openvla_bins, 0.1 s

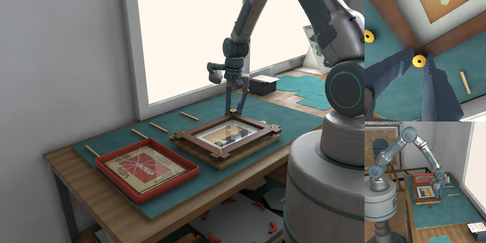R 189 -43 1270, -2 91 41, -99 -7 11, 23. Base. Camera 557, -6 -91 -40

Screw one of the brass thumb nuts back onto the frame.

129 127 129 131 169 146 43 128 128 128
